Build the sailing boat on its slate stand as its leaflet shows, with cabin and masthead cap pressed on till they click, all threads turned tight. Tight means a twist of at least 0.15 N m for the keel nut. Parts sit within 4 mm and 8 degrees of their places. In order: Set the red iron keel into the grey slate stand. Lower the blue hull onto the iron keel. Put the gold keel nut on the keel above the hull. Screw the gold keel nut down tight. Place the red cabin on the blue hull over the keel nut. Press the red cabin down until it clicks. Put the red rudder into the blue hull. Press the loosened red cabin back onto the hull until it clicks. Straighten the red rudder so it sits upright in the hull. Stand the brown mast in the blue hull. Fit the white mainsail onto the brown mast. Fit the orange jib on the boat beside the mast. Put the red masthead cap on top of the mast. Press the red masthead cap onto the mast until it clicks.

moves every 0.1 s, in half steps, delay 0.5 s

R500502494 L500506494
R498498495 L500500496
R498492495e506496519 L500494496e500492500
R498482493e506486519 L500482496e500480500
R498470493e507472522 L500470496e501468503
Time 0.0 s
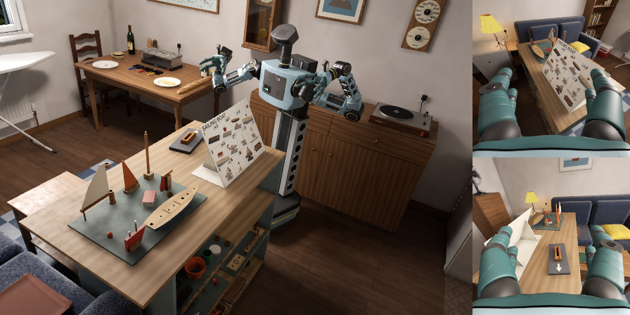C532 R483641702470512405405506531112t519434631i519566631m481566631r481434631e490699790 L598630621419533451448498585112t519566631i519434631m481434631r481566631e682676664

R500458494e507462522 L500460496e499456502
R500446496e504452519 L500450496e501448498
R500440496e501446515 L498442495e498442493
R498442495e502448518 L498444495e498444495
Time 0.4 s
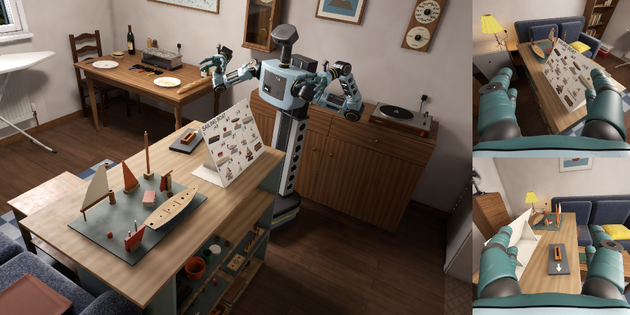C532 R482640702470512405405506531112t519434631i519566631m481566631r481434631e490698790 L598629621419533451448498585112t519566631i519434631m481434631r481566631e682675663

R498444493e502448518 L498444495e500444496
R498448493e505452521 L500450496e500450500
R498448493e505452521 L500450496e500448500
R498450495e507454522 L500452496e501450503
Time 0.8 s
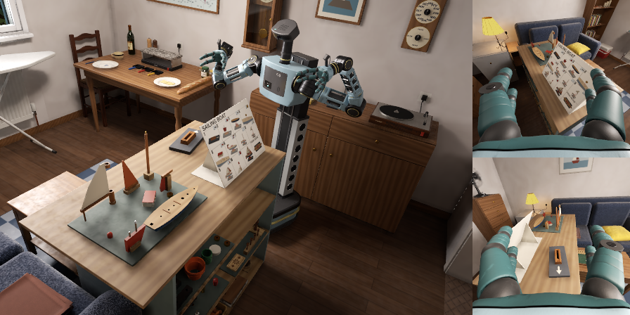C532 R483632702470512405405506531112t519434631i519566631m481566631r481434631e490690789 L598621621419533451448498585112t519566631i519434631m481434631r481566631e682667663

R498448495e505452521 L500450496e500448500
R498450495e505454521 L500450496e500450500
R498454493e506456524 L500454496e501452503
R498454493e508458524 L500456496e501454503
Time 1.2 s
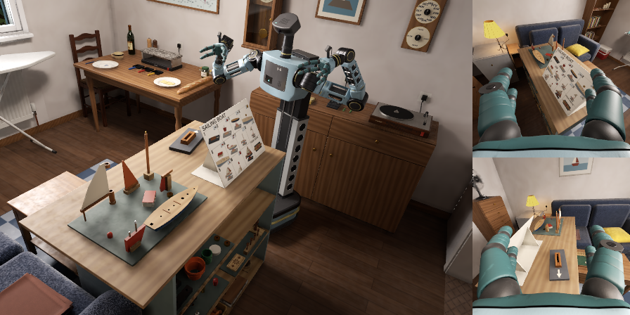C532 R482623702470512405405506531112t519434631i519566631m481566631r481434631e489681789 L598612621419533451448498585112t519566631i519434631m481434631r481566631e681658662

R498450493e506454524 L500452496e501450503
R500448494e507454522 L500450496e499450502
R500446494e507450522 L498448493e500446500
R498446493e506450524 L498446493e500444500
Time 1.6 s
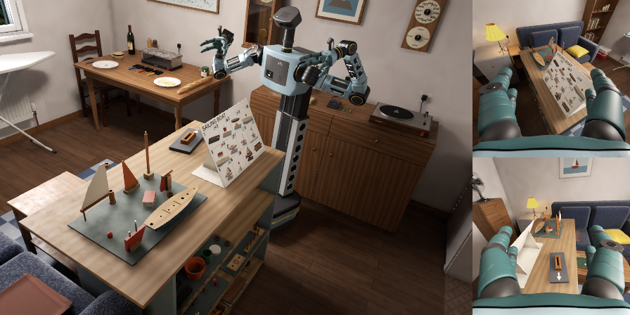C532 R482614702470512405405506531112t519434631i519566631m481566631r481434631e489672789 L598603621419533451448498585112t519566631i519434631m481434631r481566631e681649662

R498448495e506452524 L498448493e501446503
R498448495e504452523 L500450496e501448503
R498450495e506456524 L500454496e501452503
R498450493e506454524 L500452496e499452502
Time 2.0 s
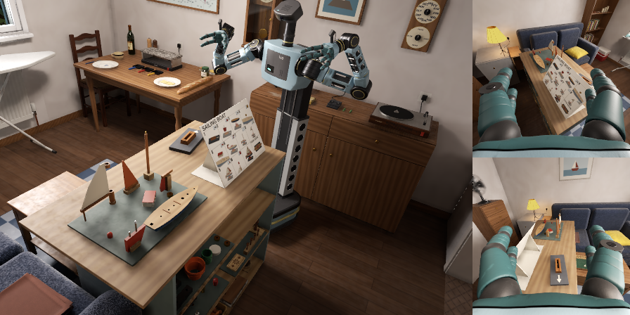C532 R483607702470512405405506531112t519434631i519566631m481566631r481434631e489666789 L598596621419533451448498585112t519566631i519434631m481434631r481566631e681643662

R498448493e506454524 L500450496e499450502
R498448493e506452524 L500450496e499448502
R498448493e506454524 L498450495e501448503
R498450495e507456526 L498452495e501450503
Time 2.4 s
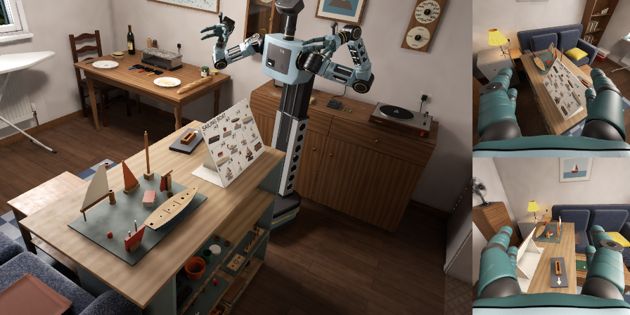C532 R483597702470512405405506531112t519434631i519566631m481566631r481434631e489655789 L598586621419533451448498585112t519566631i519434631m481434631r481566631e681632662

R498450495e507456526 L498452495e501450503
R498454495e509458527 L500456494e502454505
R498460493e512464530 L500462494e503458510
R498472493e512474530 L500472494e502468511
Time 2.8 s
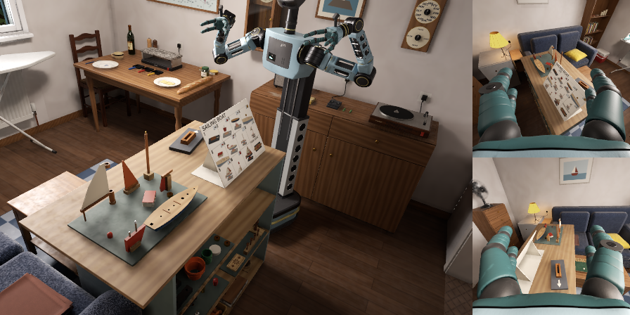C532 R483588702470512405405506531112t519434631i519566631m481566631r481434631e489646789 L598578621419533451448498585112t519566631i519434631m481434631r481566631e681624662

R498484493e511486532
Re509498527
hold
L498500495
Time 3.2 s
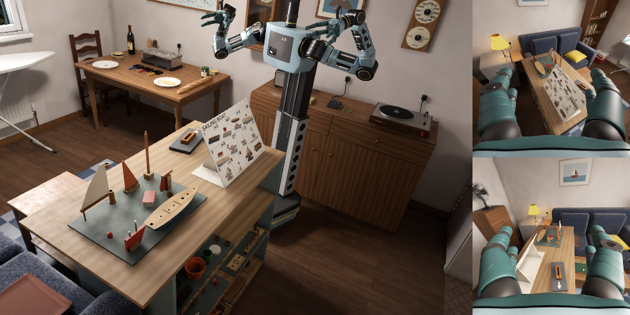C532 R483581702470512405405506531112t519434631i519566631m481566631r481434631e489638789 L598570621419533451448498585112t519566631i519434631m481434631r481566631e681616663

hold
hold
hold
B500501500
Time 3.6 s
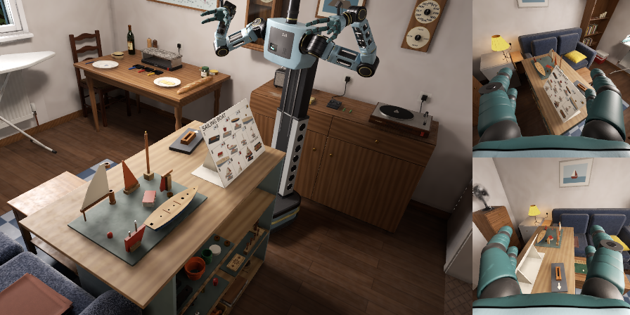C532 R483579702470512405405506531112t519434631i519566631m481566631r481434631e490636789 L598568621419533451448498585112t519566631i519434631m481434631r481566631e682613664

B499505500
B499512499
B498520499
B497527498
B496534498
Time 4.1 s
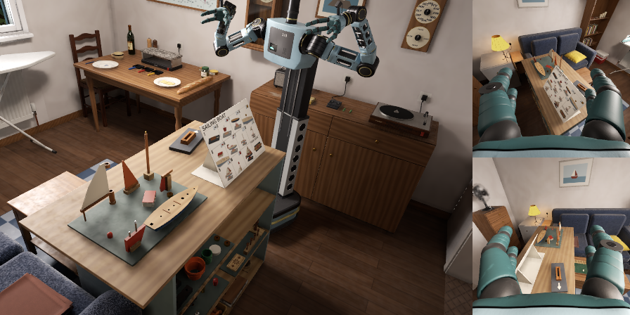C532 R483579702470512405405506531112t519434631i519566631m481566631r481434631e490636789 L598568621419533451448498585112t519566631i519434631m481434631r481566631e682613664

B497540497
B496546497
B495551497
B493555497
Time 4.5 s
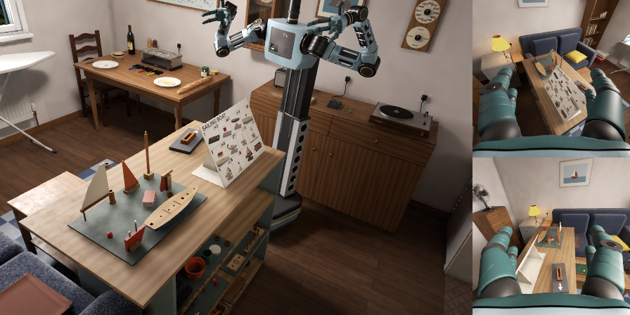C532 R486579698470512405405506531112t519434631i519566631m481566631r481434631e495636784 L601568617419533451448498585112t519566631i519434631m481434631r481566631e687613658

B493559497
B493563497
B494566497
B494567497
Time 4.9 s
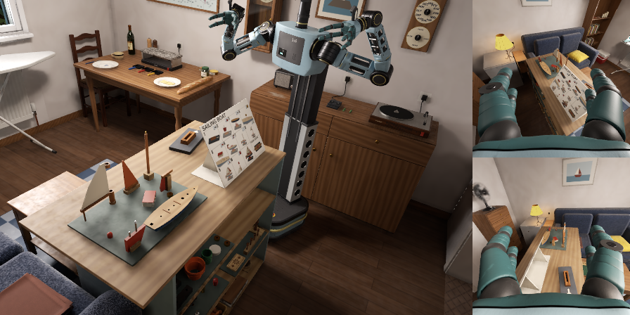C532 R497579683469512406406506532112t519434631i519566631m481566631r481434631e509637774 L612568601419533452449498586112t519566631i519434631m481434631r481566631e699613644

B495568498
B495568499
B495566498
B495563496
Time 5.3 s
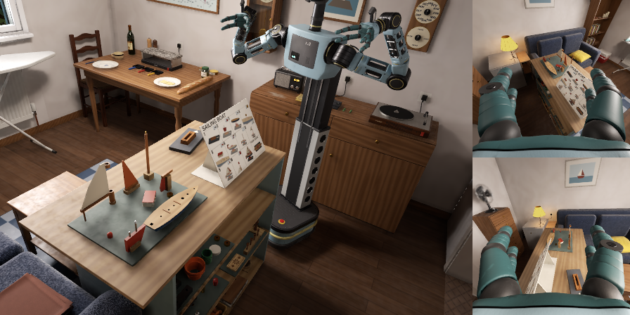C532 R514579668468512406406507533112t519434631i519566631m481566631r481434631e527637757 L628568585418533453450498586112t519566631i519434631m481434631r481566631e715613624

B495559494
B493556495
B492552497
B493548498
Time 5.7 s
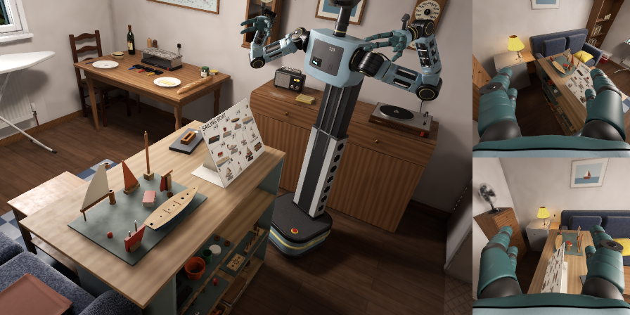C532 R537577647467511406406506534112t519434631i519566631m481566631r481434631e547638737 L651568563417532454450497587112t519566631i519434631m481434631r481566631e733611600

B494542498
B496536497
B497528498
B498521498
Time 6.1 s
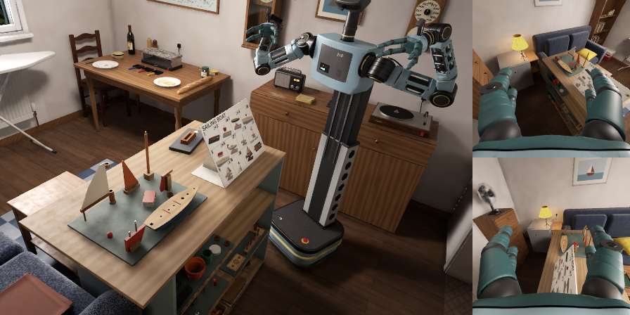C532 R546580629466512407407507535112t519434631i519566631m481566631r481434631e562637718 L658568543417533455451498587112t519566631i519434631m481434631r481566631e748614583

B499514499
B500508500
B502504500
B507505500
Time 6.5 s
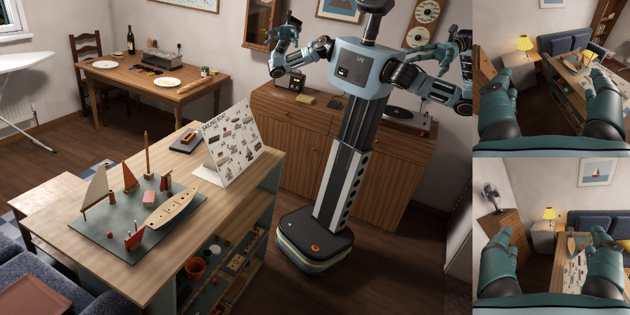C532 R560578617465512407407506536112t519434631i519566631m481566631r481434631e573637708 L672568531417533455452498588112t519566631i519434631m481434631r481566631e757613570

B515509499
B524515498
B531520498
B537524498
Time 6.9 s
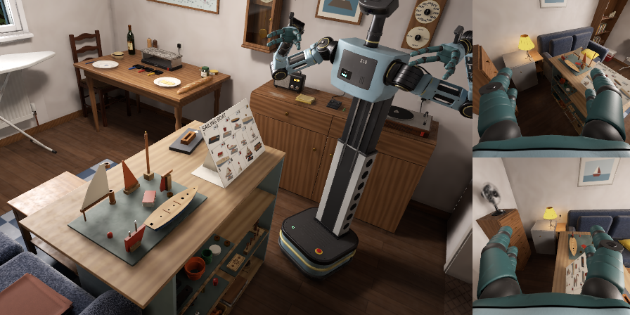C532 R563579613465512407407506536112t519434631i519566631m481566631r481434631e575637704 L675568527417533455452498588112t519566631i519434631m481434631r481566631e760613566

B543527498
B548531497
B552534497
B556536496
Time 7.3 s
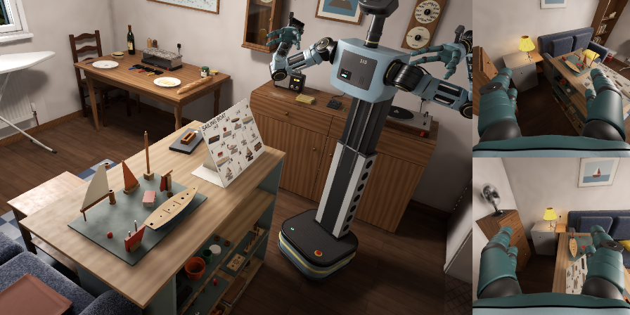C532 R559578608465511407407507536112t519434631i519566631m481566631r481434631e571637695 L670567521417532455452498588112t519566631i519434631m481434631r481566631e755613556

B559537496
B561538496
B562539497
B561539497
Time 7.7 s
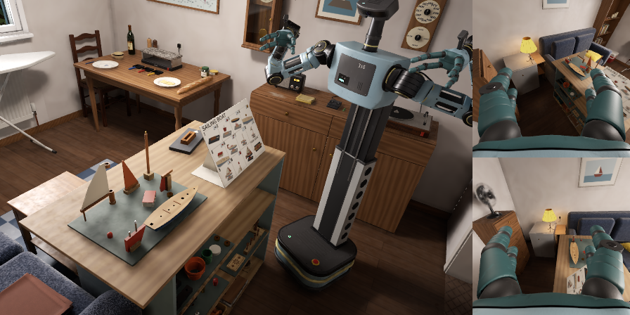C532 R550579587464512407407506537112t519434631i519566631m481566631r481434631e562637674 L661568499416533456453498588112t519566631i519434631m481434631r481566631e745613535

B560539497
B558537496
B555535496
B551532497
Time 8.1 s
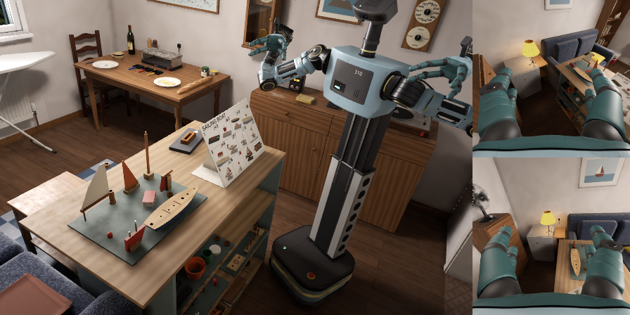C532 R537579561463512408408506538112t519434631i519566631m481566631r481434631e550637648 L647568472416533457454498589112t519566631i519434631m481434631r481566631e732613507

B546530498
B541526498
B535522498
B528518498
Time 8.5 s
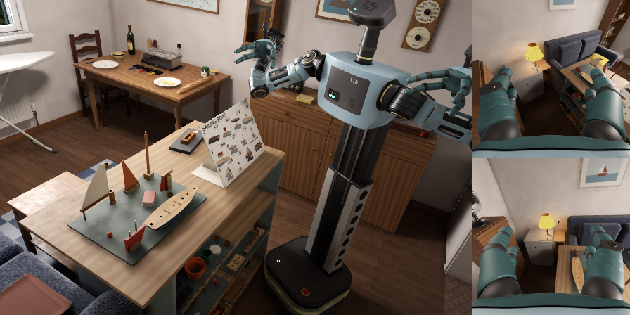C532 R524579535462512408408506539112t519434631i519566631m481566631r481434631e539637623 L633568445415533458455498589112t519566631i519434631m481434631r481566631e719613479

B521514498
B513509499
B507504500
B507503500
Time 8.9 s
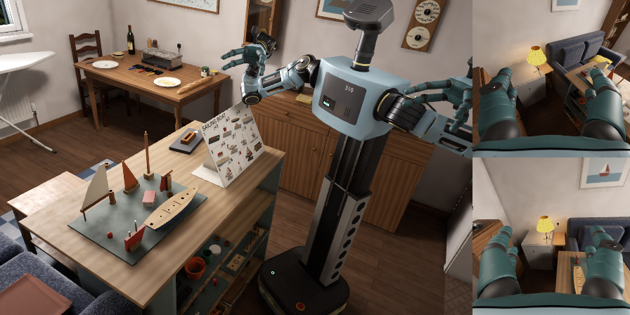C532 R514579515462512408408506539112t519434631i519566631m481566631r481434631e530637605 L623568425415533459455498590112t519566631i519434631m481434631r481566631e709613460

B517507499
B530513498
B541518497
B548521497
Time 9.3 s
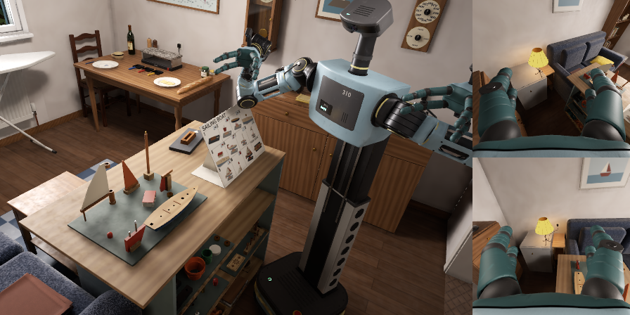C532 R510579507461512409408506540112t519434631i519566631m481566631r481434631e527637598 L618568416415533459456498590112t519566631i519434631m481434631r481566631e706613453

B552522497
B550521498
B543518498
B532514498
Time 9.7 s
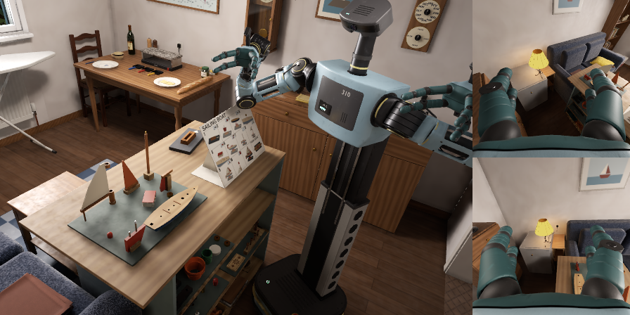C532 R508578506461511409408506540112t519434631i519566631m481566631r481434631e523637593 L616567415415532459456498590112t519566631i519434631m481434631r481566631e701613447

B520509498
hold
B501501500
B500500500
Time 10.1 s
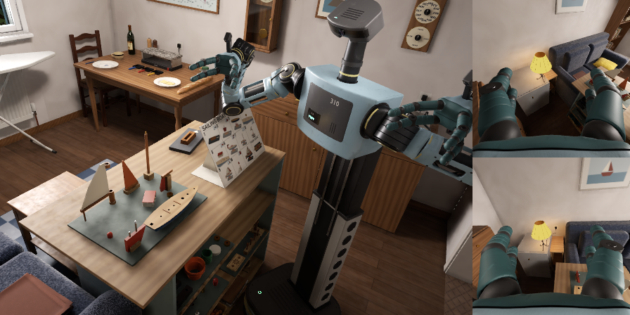C532 R490579481460513409409507541112t519434631i519566631m481566631r481434631e508637572 L597569389415533460457497590112t519566631i519434631m481434631r481566631e685613424

B502501500
B504501500
B505502500
B506503500
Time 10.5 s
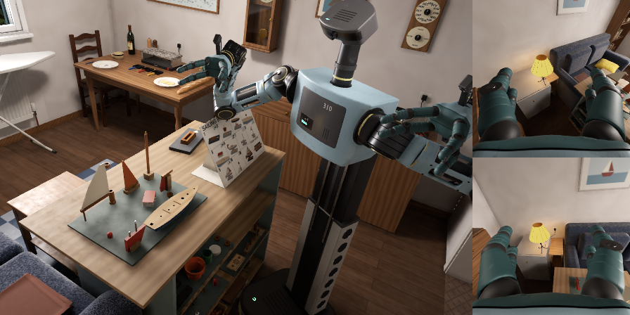C532 R486579477460512409409506541112t519434631i519566631m481566631r481434631e505637568 L593568384414533460457498590112t519566631i519434631m481434631r481566631e681614420

B507503500
B507503499
B507503499
B508504499
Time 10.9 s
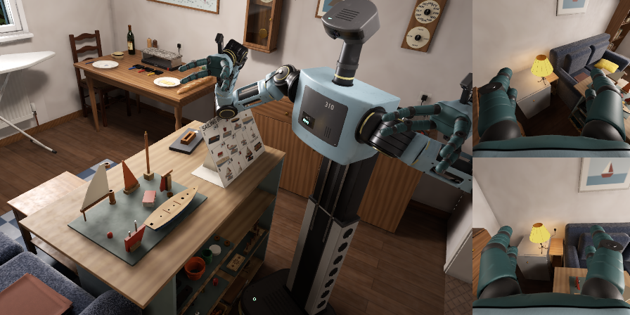C532 R486579477460512409409506541112t519434631i519566631m481566631r481434631e504637566 L593568384414533460457498590112t519566631i519434631m481434631r481566631e680613418

B509504500
B510504500
B510504500
B510504499
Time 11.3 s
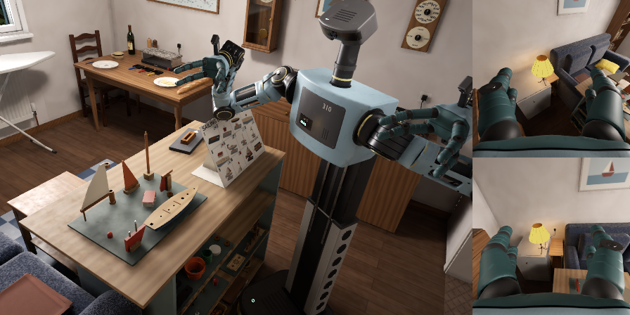C532 R484579474460512409409506541112t519434631i519566631m481566631r481434631e502637564 L591568381414533460457498590112t519566631i519434631m481434631r481566631e678613416

B510504499
B510504499
B510505500
B510505500
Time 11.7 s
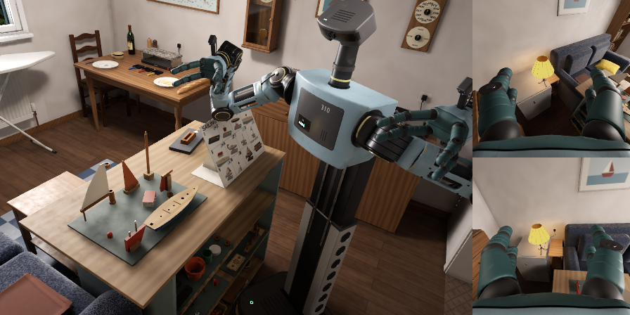C532 R482579471460512409409506541112t519434631i519566631m481566631r481434631e500637560 L588568378414533460457498590112t519566631i519434631m481434631r481566631e676613412

B510504499
B510504499
B509504499
B509504500
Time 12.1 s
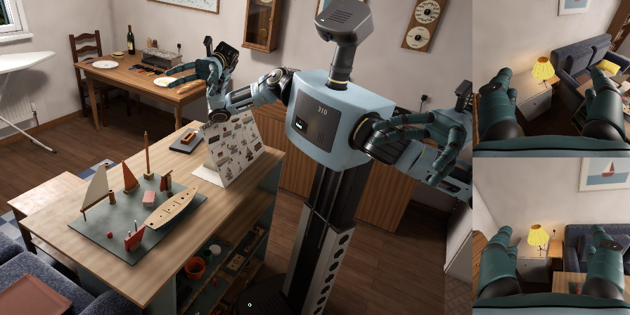C532 R479579467460512409409507541112t519434631i519566631m481566631r481434631e497637557 L585568374414533461458498591112t519566631i519434631m481434631r481566631e673613408

B508503500
B507503500
B506503499
B506503499
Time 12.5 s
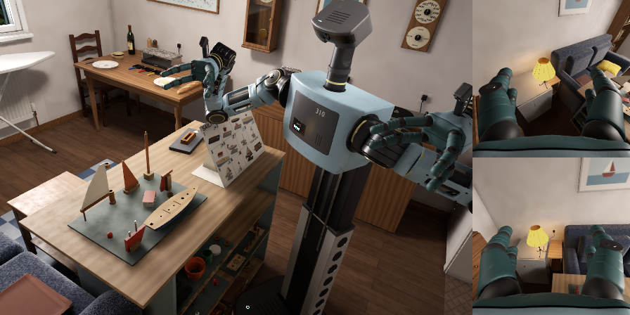C532 R476579464459512409409507542112t519434631i519566631m481566631r481434631e495637554 L582568371414533461458498591112t519566631i519434631m481434631r481566631e670613404

B505502500
B504502500
B504502500
hold
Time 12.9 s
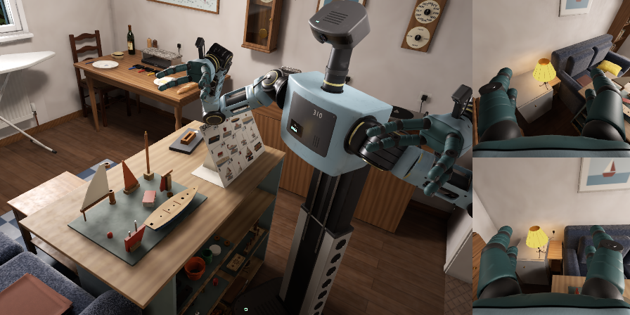C532 R474579461459512409409507542112t519434631i519566631m481566631r481434631e493637551 L580568368414533461458498591112t519566631i519434631m481434631r481566631e668613402

hold
hold
hold
B501500500
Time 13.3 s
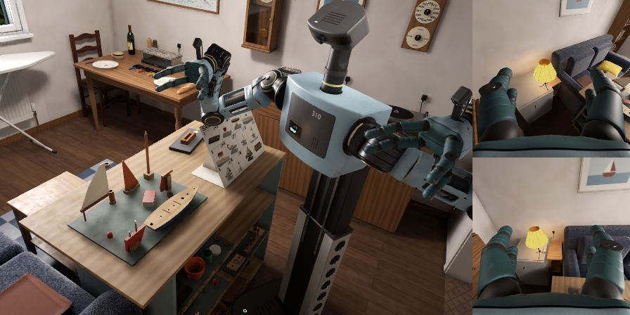C532 R472579459459512410409507542112t519434631i519566631m481566631r481434631e492637549 L578568366414533461458498591112t519566631i519434631m481434631r481566631e667613400

hold
B502501500
hold
B502501500
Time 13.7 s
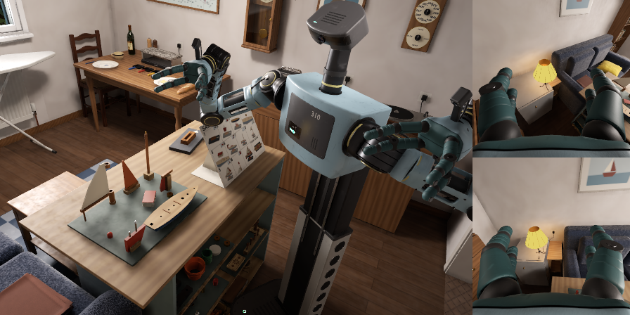C532 R472579459459512409409506542112t519434631i519566631m481566631r481434631e491637549 L578568366414533461458498591112t519566631i519434631m481434631r481566631e667613400

B502501500
B503501499
B503501499
B504501500
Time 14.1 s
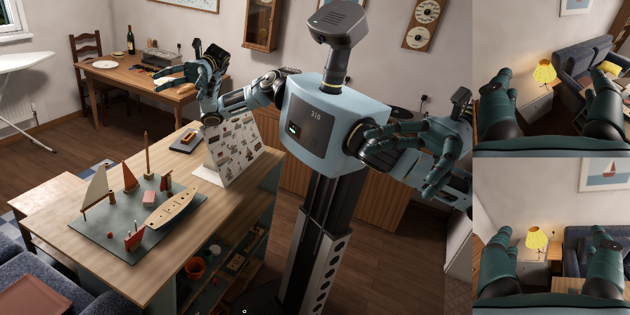C532 R472579459459512409409507542112t519434631i519566631m481566631r481434631e491637549 L578568365414533461458498591112t519566631i519434631m481434631r481566631e666613399

B504502500
B504502500
B504502500
B504502500
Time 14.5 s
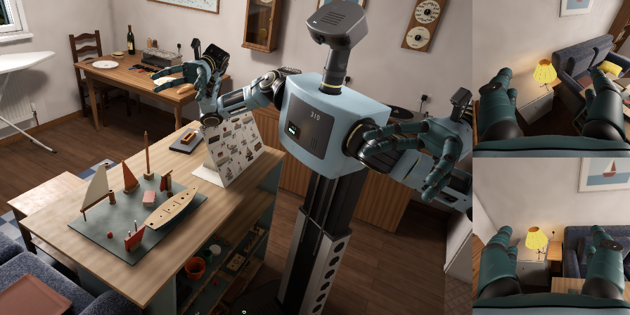C532 R471579458459512410409506542112t519434631i519566631m481566631r481434631e490637548 L577568364414533461458498591112t519566631i519434631m481434631r481566631e665613398

B504502500
B504502499
B505502500
B505502500
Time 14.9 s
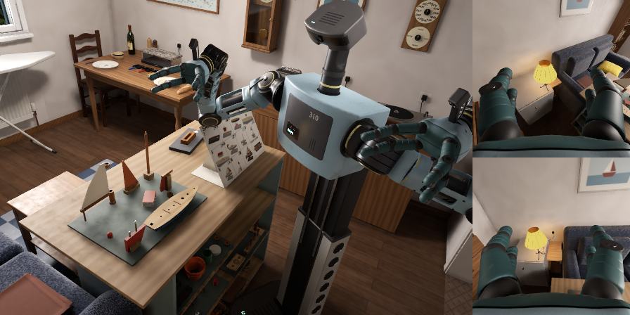C532 R470579456459512410409507542112t519434631i519566631m481566631r481434631e489637546 L576568363414533461458498591112t519566631i519434631m481434631r481566631e664613397

R501500503 B505502500
B505502499
B505502499
B505502500
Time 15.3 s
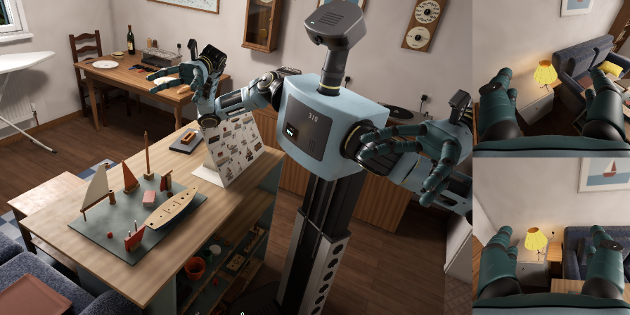C532 R469579455459512410409506542112t519434631i519566631m481566631r481434631e488637545 L575568361414533461458498591112t519566631i519434631m481434631r481566631e663613395

B505502500
B505503500
B505503499
B506502500
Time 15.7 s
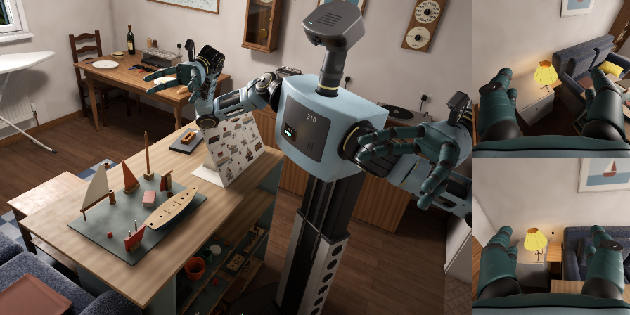C532 R468579453459512410410507542112t519434631i519566631m481566631r481434631e487637543 L573568360414533461458498591112t519566631i519434631m481434631r481566631e661613393

B506502500
B505502500
B504502499
B504502500
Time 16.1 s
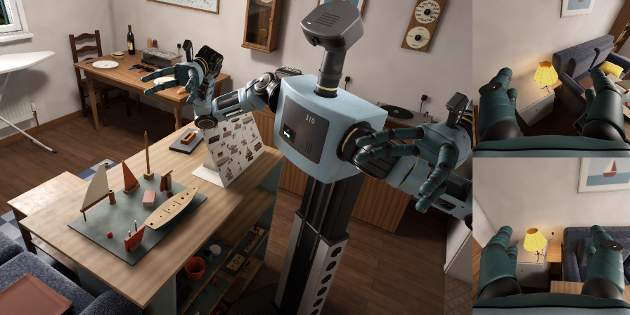C532 R466579452459512410410507542112t519434631i519566631m481566631r481434631e486637541 L572568358414533461458498591112t519566631i519434631m481434631r481566631e660613391

B505502500
B505502500
B504502499
B504502500
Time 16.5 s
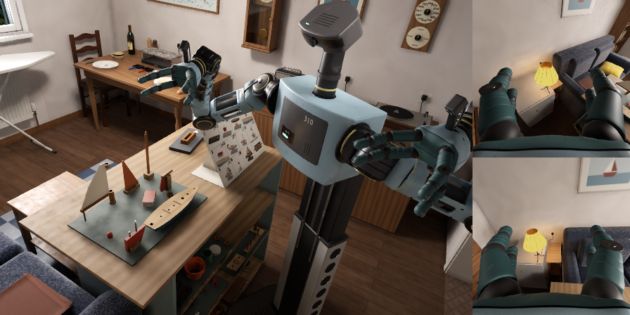C532 R465579450459512410410507542112t519434631i519566631m481566631r481434631e484637540 L570568356414533461458498591112t519566631i519434631m481434631r481566631e659613389

B504501500
B503501500
B503501499
B503501500
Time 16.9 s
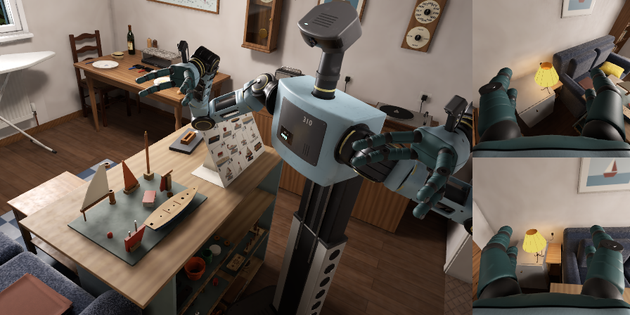C532 R464579448459512410410506542112t519434631i519566631m481566631r481434631e483637538 L569568354414533461458498591112t519566631i519434631m481434631r481566631e657613388

B502501500
B502501500
hold
B502501500
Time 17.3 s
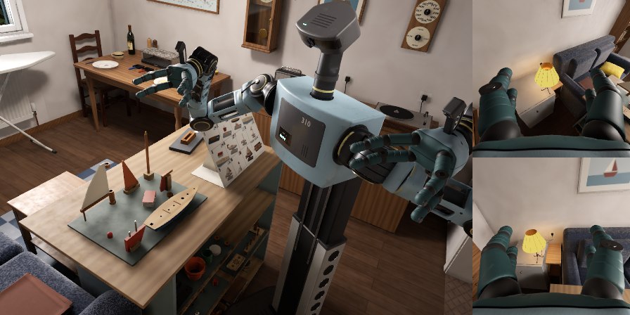C532 R462579447459512410410507542112t519434631i519566631m481566631r481434631e482637537 L568568353414533461459498591112t519566631i519434631m481434631r481566631e656613386

hold
hold
hold
B501500500
